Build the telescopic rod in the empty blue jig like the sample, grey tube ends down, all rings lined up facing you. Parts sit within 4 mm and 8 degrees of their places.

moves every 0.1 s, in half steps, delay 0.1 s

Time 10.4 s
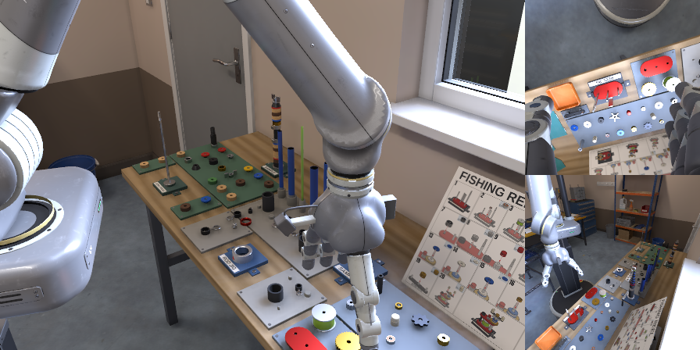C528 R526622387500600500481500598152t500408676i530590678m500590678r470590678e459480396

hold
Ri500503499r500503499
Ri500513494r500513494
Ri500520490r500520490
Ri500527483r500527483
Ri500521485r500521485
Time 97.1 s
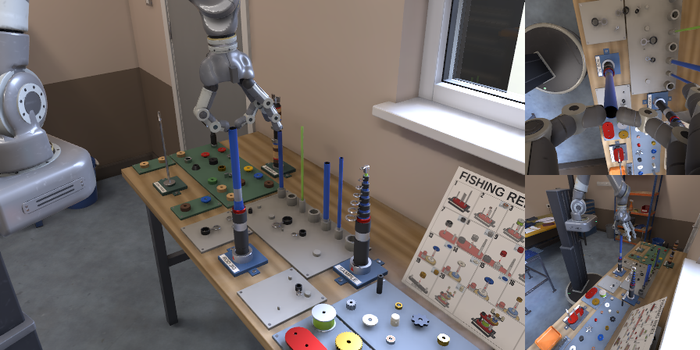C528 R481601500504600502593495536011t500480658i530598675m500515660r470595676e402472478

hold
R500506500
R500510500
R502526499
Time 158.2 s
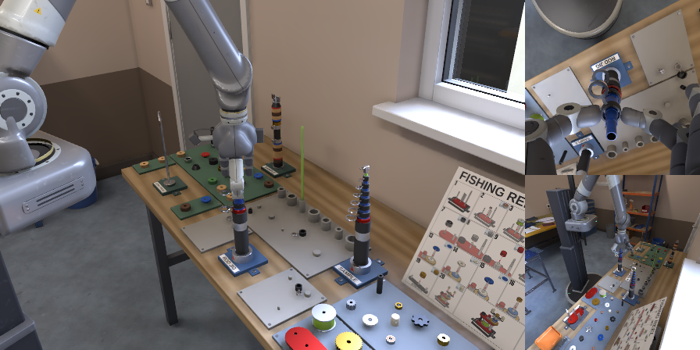C528 R481640500498600501495499600022t500475658i530601674m500520659r470598675e432486486

R500518500e508512512
R500520500
R500520500
R500516500m500497499r500499500
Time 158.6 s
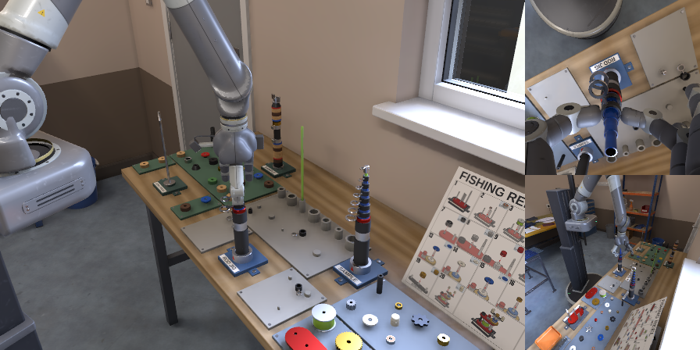C528 R481645500498600501495499600022t500475658i530601674m500520659r470598675e435489488

Rt500501500m500499500r500499500
Rt500499500m500501500r500501500
Rt500497500m500502500r500501500
Rt500496500m500503500
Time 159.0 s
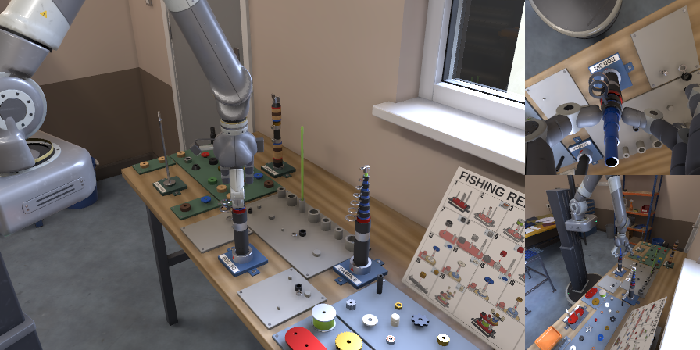C528 R481645500498600501495499600024t500474658i530601674m500521660r470598675e435490488

Rt500495500m500504500
Ri500511493m500507500r500513493
Ri500515491r500516490
Ri500515490r500516490
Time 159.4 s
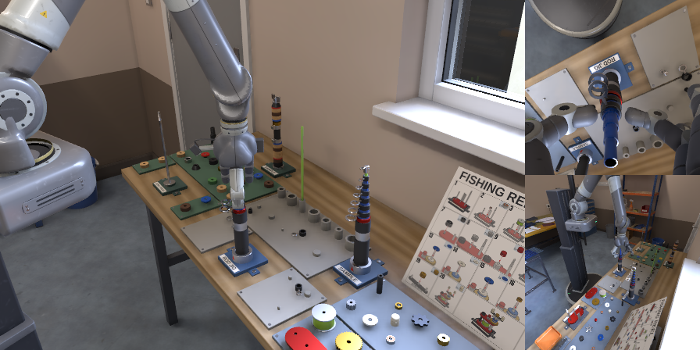C528 R481646500498600501495499600035t500469658i530610668m500528660r470608669e435490488

Ri500513490r500514489
R500486500500502500500i500509493r500511492
R502464499500504500500i500505495r500507494
R514440502500510500500i500503497
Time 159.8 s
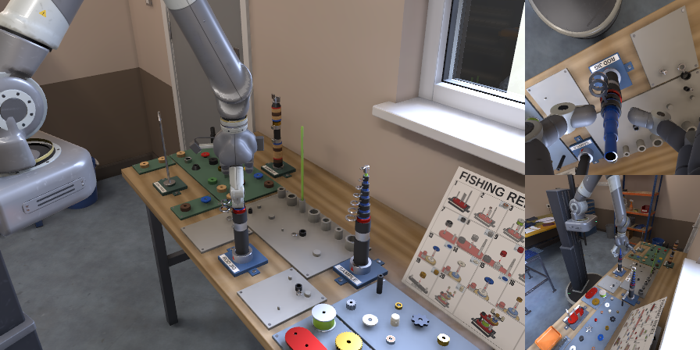C528 R481642500498600501497499600037t500468658i530622659m500529660r470623658e433488487

R535422508502518499500t500501500m500499500r500502499
R560424516502526499500t500505500m500495500
R579436522501530502500t500505500i500501499
R590452531501532502500m500495500
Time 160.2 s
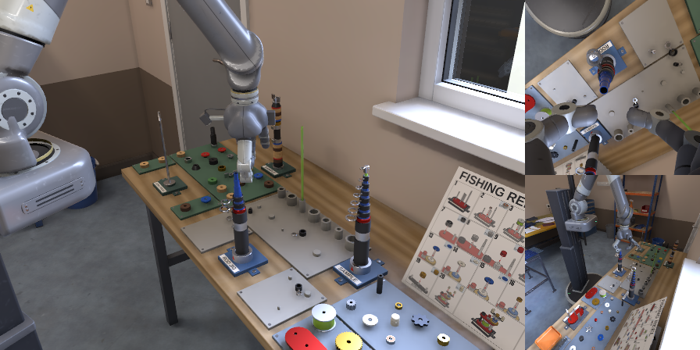C528 R493626503499600503515497599030t500472658i530624657m500525660r470625657e429484485

R592464541502534499500t500503500m500495500
R583472554501536497500t500503500m500495500
R571480571503538496500t500503500
R553486585503536496500t500504500e509540553
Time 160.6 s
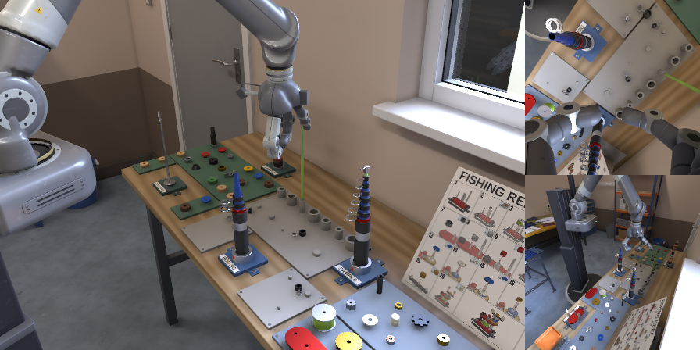C528 R509619513500600504538497592023t500474658i530625657m500520660r470625657e433489490

R536490596503536496500t500499500
R525492605503534496500t500501499i500497503m500496499r500497503
R520492608503530496500t500502500i500500501m500500501r500500501
R521496601501526497500t500502499i500499501m500498499r500499501
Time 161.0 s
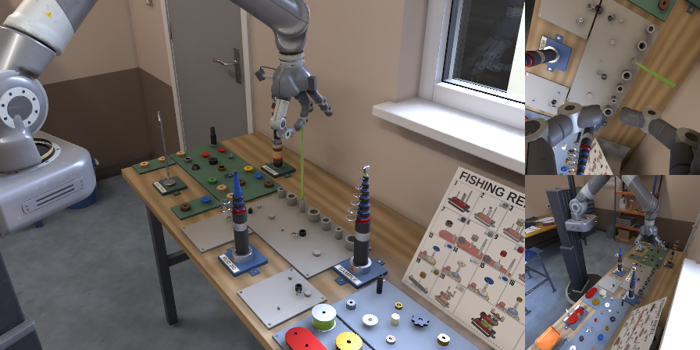C528 R518617538503600505564494577018t500476658i530624658m500518660r470624658e434501505

R524500588501524497500t500502500i500501499m500502500r500501499
R524504566501518497500
R520510543503510496500i500503497
R514510520504506498500
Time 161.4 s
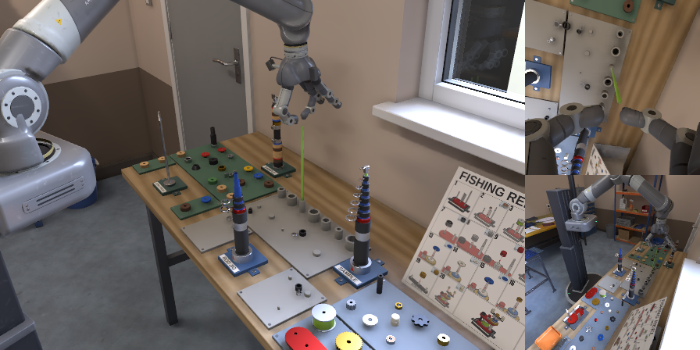C528 R523618553505600504574494567018t500478658i530622659m500519660r470623659e436511512

R505504506502502499500
Ri500504496
Ri500504496
hold
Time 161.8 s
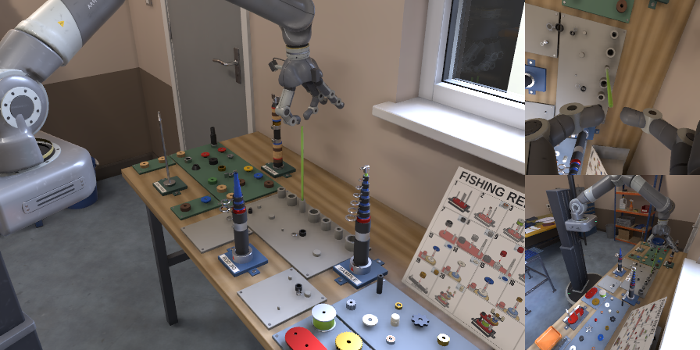C528 R524618554505600504575493566018t500478658i530622659m500520660r470623659e437512513

R502510499i500504496
R502526499
R500534500
R499532498t500501500i500503497
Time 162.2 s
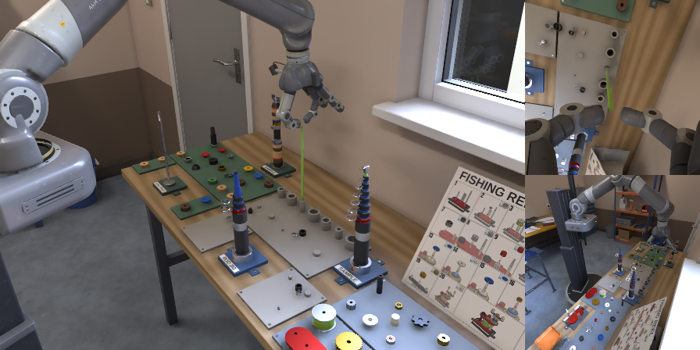C528 R524623554505600505575493566018t500478658i530622659m500520660r470623659e438514513

R499524498t500505500m500496500
R499514498
Rt500504500m500496500
R500500500t500504500m500496500
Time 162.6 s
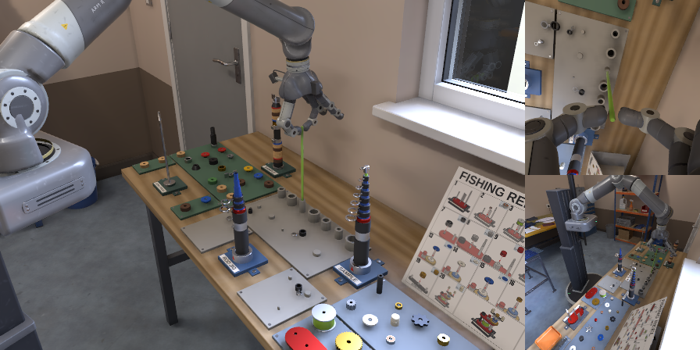C528 R524627554505600504575493566011t500482658i530621660m500516660r470623659e439515514

Rm500496500
Rt500504500m500496500
Rt500504500m500496501
Rt500501499i500503497m500497499
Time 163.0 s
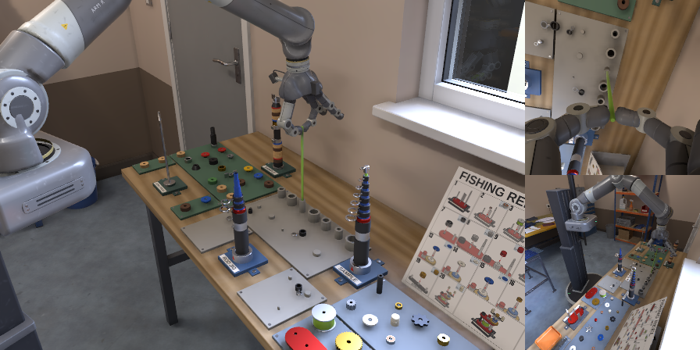C528 R524627554505600505575493566004t500485658i530621660m500513660r470623659e439515514

Rt500504496i500500499m500490494r500499501
Rt500509493i500496503m500484489r500495504
Rt500510493i500494505m500484489r500491507
R500486500t500510494i500495504m500484490r500492507
R500462500t500510495i500496503m500484491r500492506
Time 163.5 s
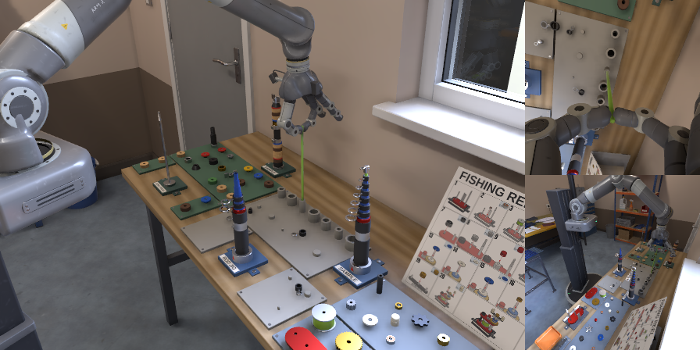C528 R524626554505600504575493566001t500486656i530613667m500510658r470616664e438515514

R499442498i500496502r500492505e484476494
R495432494i500497502r500495503
R481424478500504500500i500498501
R461420450500508500500i500495503
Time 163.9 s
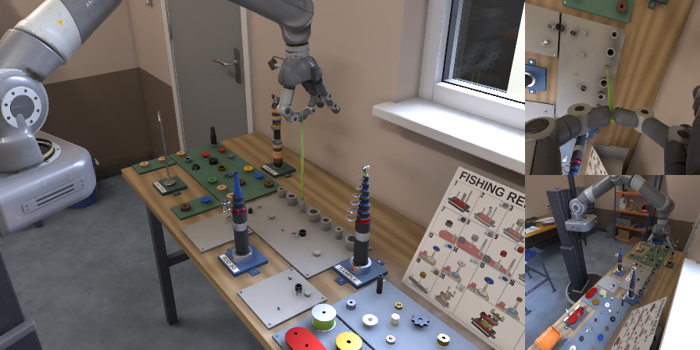C528 R523613553506600505575493566000t500487657i530609670m500510659r470603673e434507511

R445418431500512500500
R439418423498514501500
R437420423499516503500i500497502r500505497
R437422423499516503500
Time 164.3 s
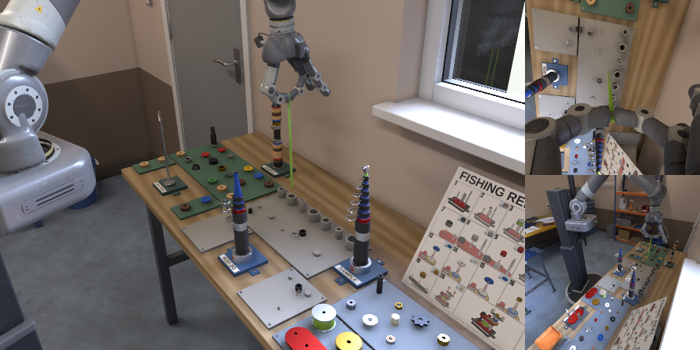C528 R513597540507600505580491559000t500487657i530604672m500510659r470602674e423492503

R437422422498516501500e432436435
R436420420496518502500
R437422422497518504500i500501499
R439426423497516504500
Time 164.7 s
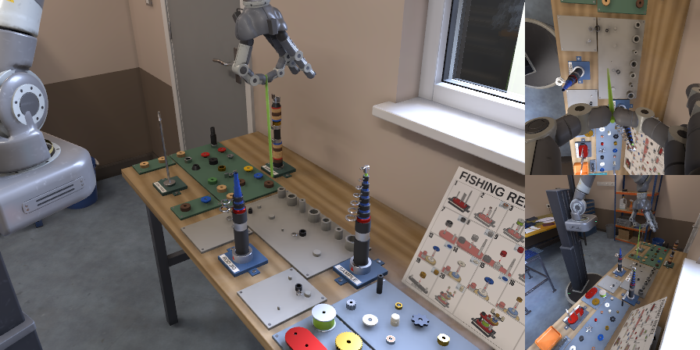C528 R497578521508600504588491547000t500487657i530602674m500510659r470607671e404473481

R443432425497514504500i500500499r500501499
R445438431498512501500i500498501
R452452441498508501500i500496502
R466472456496506502500i500495502
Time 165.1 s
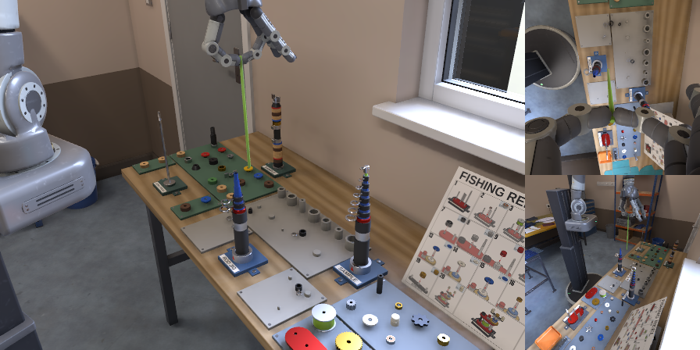C528 R486565507508600504592491539000t500487657i530602673m500510659r470604673e397467460

R481488474
R491496491i500497501
Ri500497501
hold
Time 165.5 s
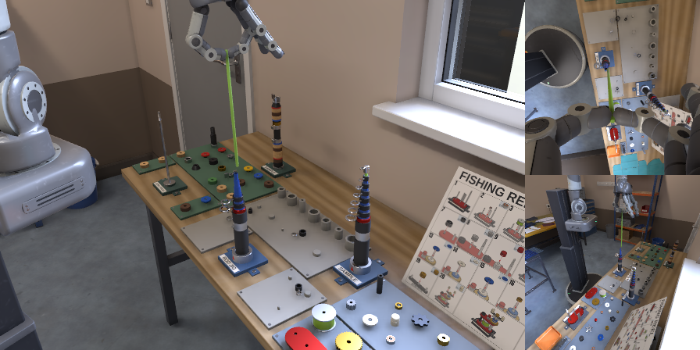C528 R480561500507600503593492536000t500487657i530596676m500510659r470603674e394466448

hold
R499502503498500501500
R499504503
R499504503498500501500
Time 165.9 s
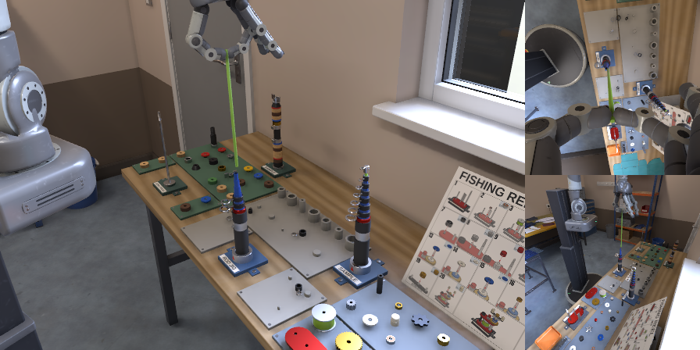C528 R480561500507600502593493536000t500487657i530594676m500510659r470603674e394466449

R498504501
R498504501498500501500
R500504500
R500504500
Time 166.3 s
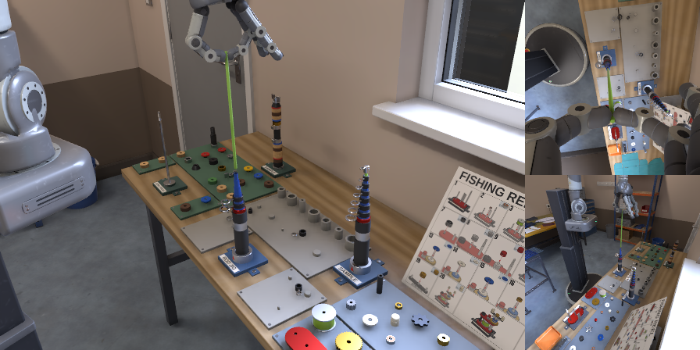C528 R480562500506600501593494537000t500487657i530594676m500510659r470603674e395466451

R500506500
hold
hold
hold
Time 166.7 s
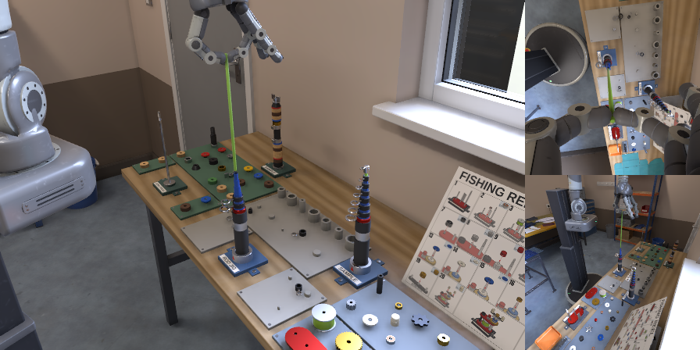C528 R480563500506600500593494537000t500487657i530594676m500510659r470603674e395466451

R500500500
R501502502
hold
R500504500
R500504500
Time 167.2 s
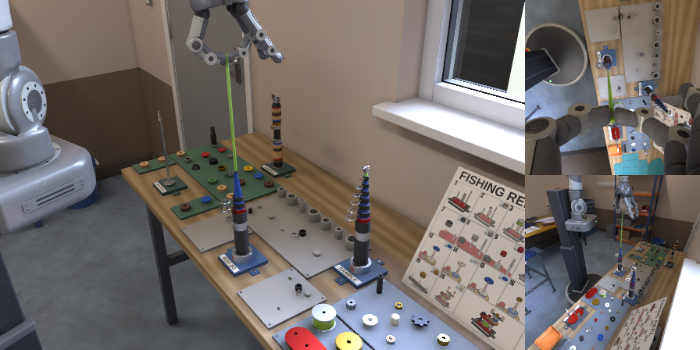C528 R480563501506600500593494537000t500487657i530594676m500510659r470603674e395466452

R500504500
R500506500
R500508500
R499508498
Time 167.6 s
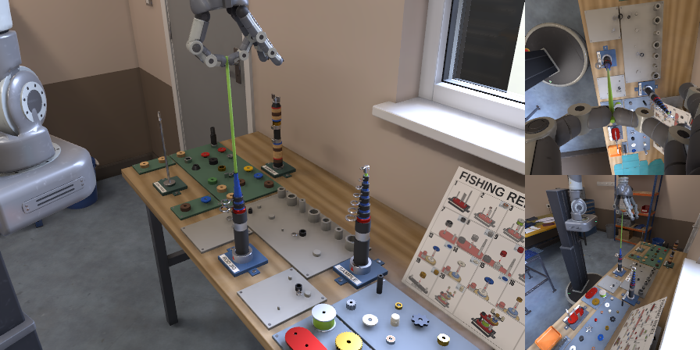C528 R480565501506600500593494537000t500487657i530594676m500510659r470603674e395466452

R499506498
R500504500
hold
hold
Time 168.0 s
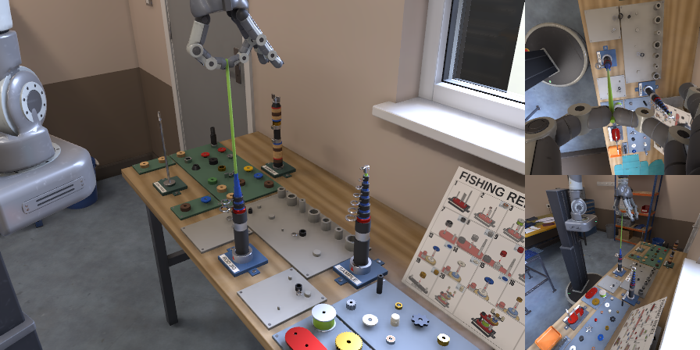C528 R480566500506600500593494537000t500487657i530594676m500510659r470603674e395466453

hold
R499502498
R499508498503500501500
R500522500
R500540500
R501564502
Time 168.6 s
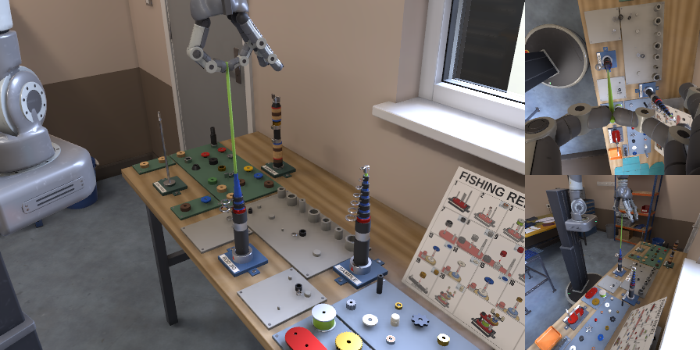C528 R480570500506600502593494537000t500487657i530594676m500510659r470603674e396466455

R500584500
R500592500
R500592500
R501594497
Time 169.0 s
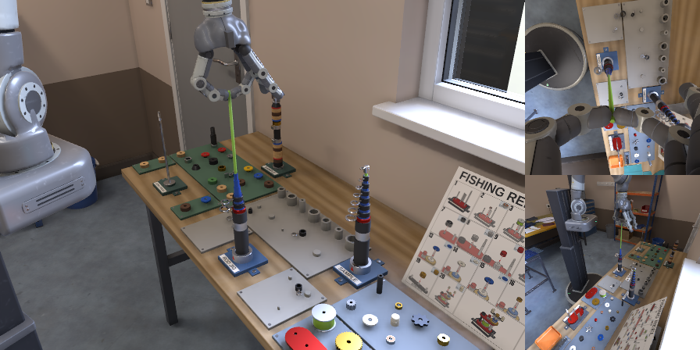C528 R480586500505600501593495537000t500487657i530594676m500510659r470603674e398468465

R499594498e525524568
R500592500
R500590500
R500578500
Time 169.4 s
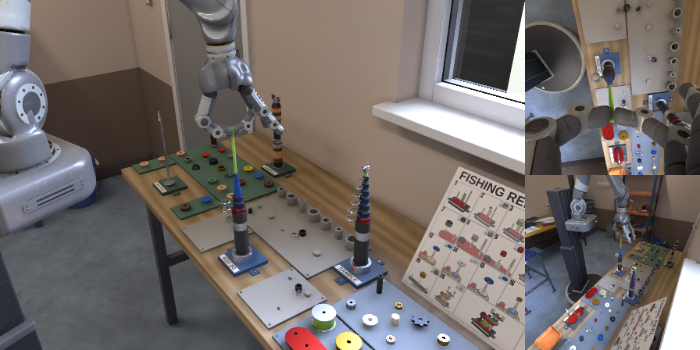C528 R480607500505600501593495537000t500487657i530594676m500510659r470603674e404473480

R500564500
R499548498
R500536500
R500522500
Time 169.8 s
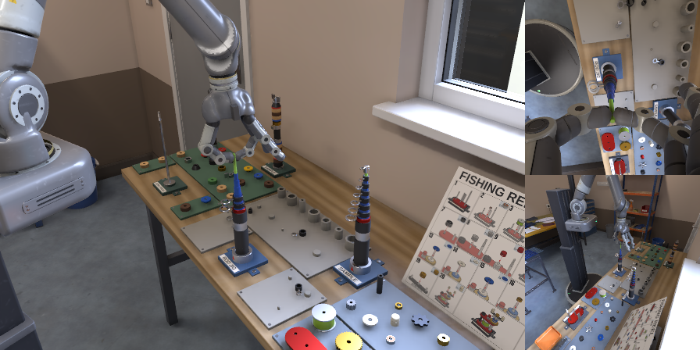C528 R480622500505600501593494536000t500487657i530594676m500510659r470603674e413479489

R500512500t500507496m500487493r500504498
Rt500502499m500495498r500501499
Rt500499500m500501500r500499500
Rt500498500m500502500r500499501
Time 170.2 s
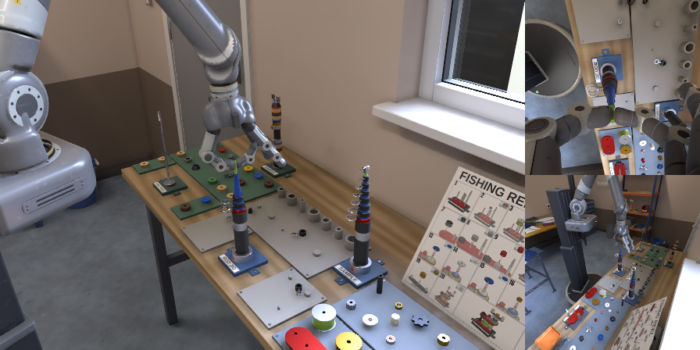C528 R480625500506600502593494537002t500486657i530594676m500511659r470604673e414480490

Rt500497500m500503500r500496502
Rt500496500m500503500
Rt500494500i500514493m500506500r500511493
Ri500517491m500505501r500516490
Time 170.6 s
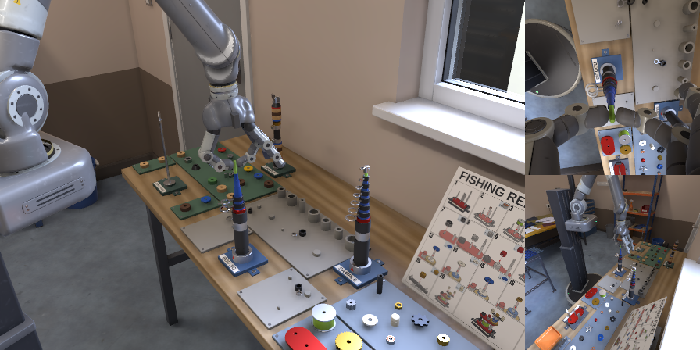C528 R480625500506600502593494537007t500483657i530594676m500514659r470600675e414480490

Rt500497501i500517490r500518487
Ri500516489r500512491
R500494500t500496500i500513490m500505500r500509492
R500474500t500492500i500509493m500509500r500505496
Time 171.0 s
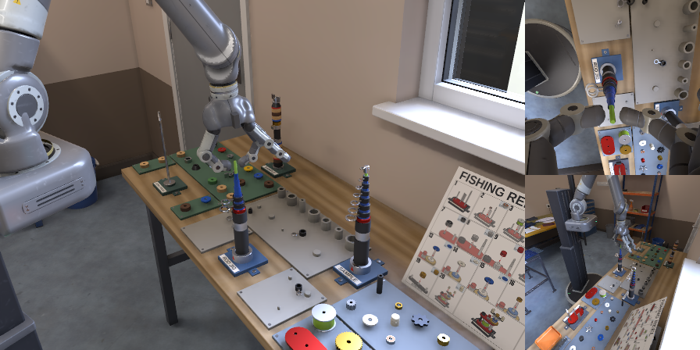C528 R480625500506600502593494537017t500479658i530615665m500519660r470618663e414480490

R499464507500502500500i500505496r500504496
R496496537504510503500
R494538571508520503500i500501499
R494566585511528504500
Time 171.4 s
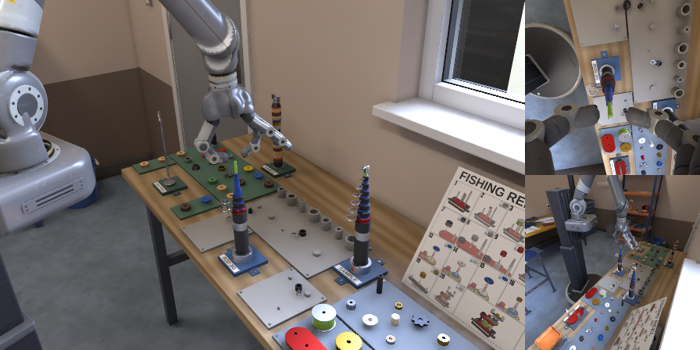C528 R480621504505600503594494533032t500472657i530625657m500527660r470624658e411479489

R493572583512532503500
R492572577514534502500e526546554
R494572576516536501500
R494574576517538499500
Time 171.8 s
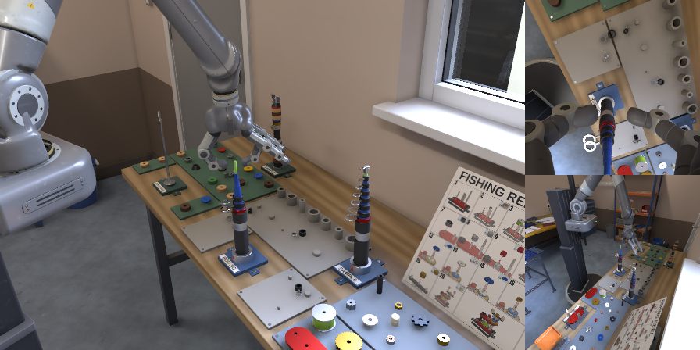C528 R478638524504599511600495506033t500471658i530625657m500528660r470624657e418492505

R492576572517538499500
R492576568516536497500
R494576562516534497500
R497562546514528496500
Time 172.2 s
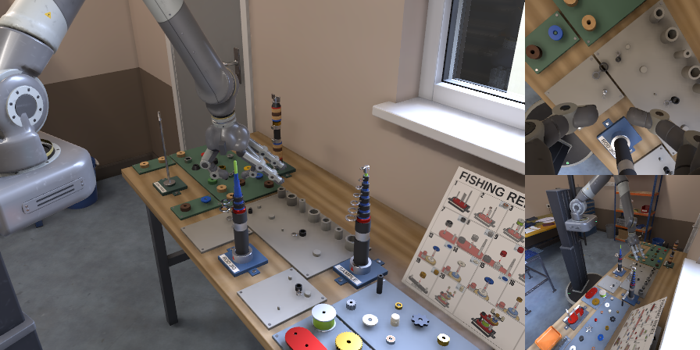C528 R477655540509598520597495478034t500471658i530625657m500528660r470624657e427502512

R499546527510520498500e559526484
R497538521508514498500e541526494
R497540521505514497500e506534526
R498548523505516497500e468550559
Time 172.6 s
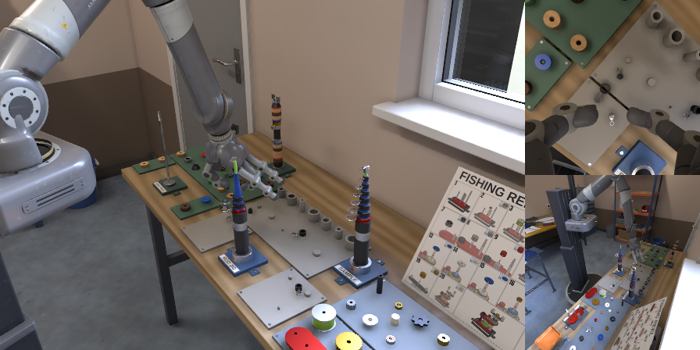C528 R476665546514596524593496464034t500471658i530625657m500528660r470624657e434507511

R499566525507520497500e445574585
R499570522509518496500e437586587
R501556513506514495500e448572564
R502536504505508496500
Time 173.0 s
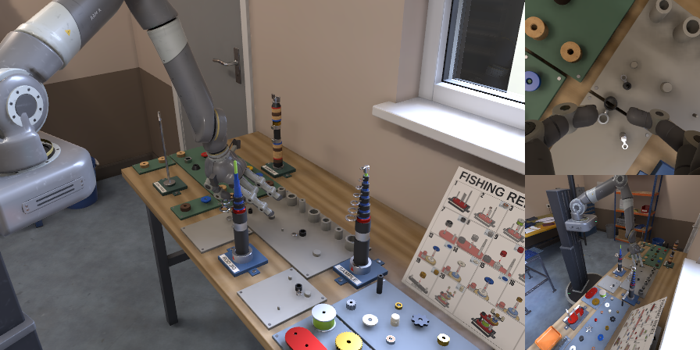C528 R476680552519594527587496451034t500471658i530625657m500528660r470624657e424525528

R500516500
hold
hold
hold
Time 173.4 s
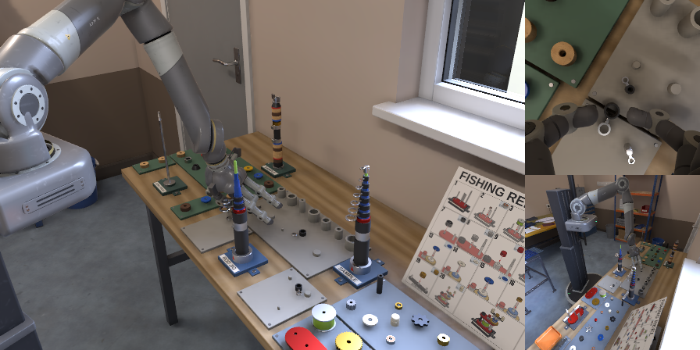C528 R476683552521594528586496449034t500471658i530625657m500528660r470624657e422528530

hold
hold
R502500499
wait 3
R500512500500502500500
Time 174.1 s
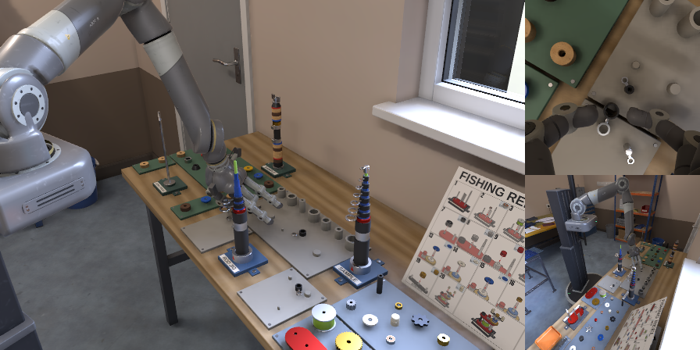C528 R476683552521594528586496449034t500471658i530625657m500528660r470624657e422528530

R500524500
R500526500
R500520500t500505500m500496500
R499514498t500506500m500495500
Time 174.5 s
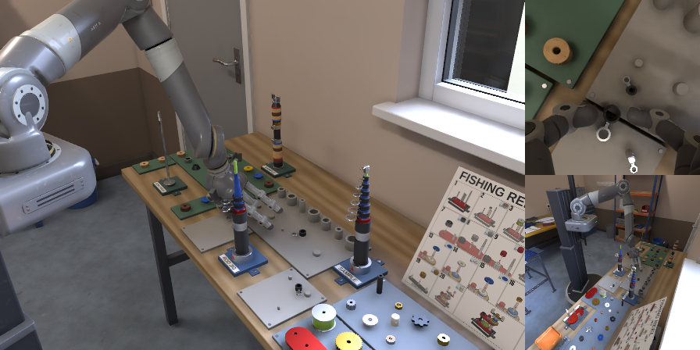C528 R476689552521594527585496448032t500471658i530625657m500527660r470624657e422533532

R500508500m500495500
R500504500t500503500m500495500
Rt500502500m500495500
Rt500502500m500495500
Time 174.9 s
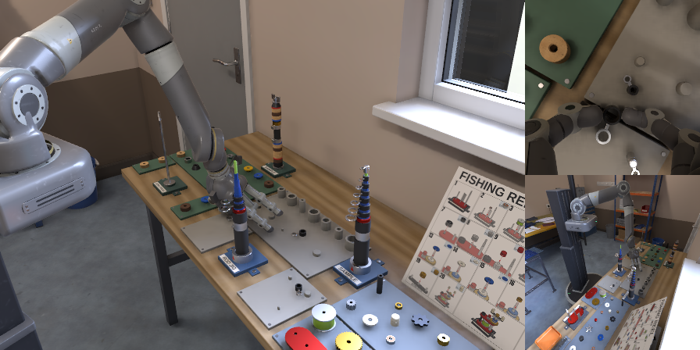C528 R476689552521594528585496448021t500476658i530625657m500520660r470625657e422534533

Rt500503500m500495500
Rt500499500i500499501m500498499r500499501
Rt500501499i500493506m500496497r500495505
Rr500493506
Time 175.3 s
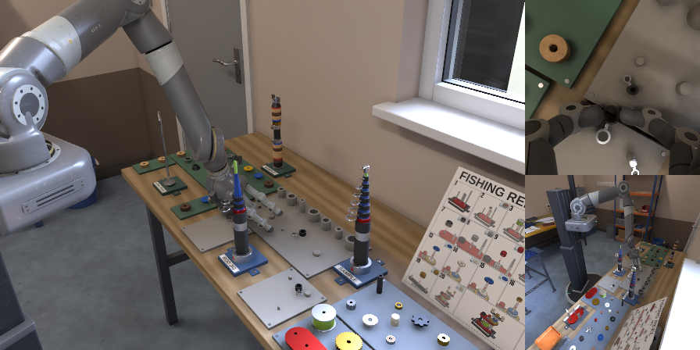C528 R476689552521594527585496448019t500477658i530624657m500519660r470624657e422534533

Rt500503499i500492506m500495498r500493506
R498498501i500492506r500493506
R498478501i500492506r500492506
R498452501t500504499i500492505r500492506
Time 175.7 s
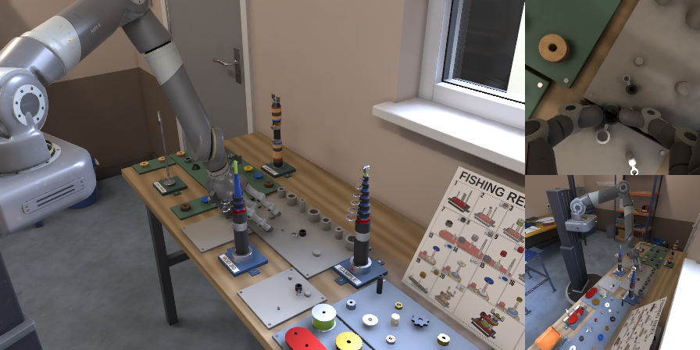C528 R476688552522594527585495448018t500477657i530613666m500518660r470618663e421532532

R500418500501502502500t500503499i500492505r500492506e512416459
R499394498t500502499m500498499r500492505e515390438
R501382493500504500500t500502499m500497499r500495503e519382418
R500386491498504501500m500496499e527388403
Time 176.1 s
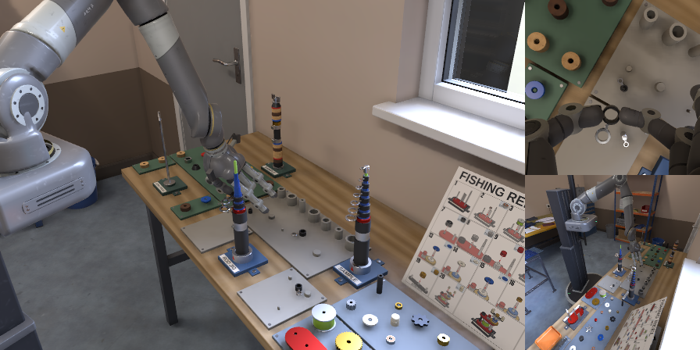C528 R476669552522594527585496447018t500477658i530605671m500518660r470609669e422517525

R503418492498504501500t500503499i500499500m500495498r500496502e528420418
R505456496i500497501r500494503e524458447
R501476497t500504499i500496502m500494498r500493504e521476464
R498476496t500503499i500496502m500495498e517478466
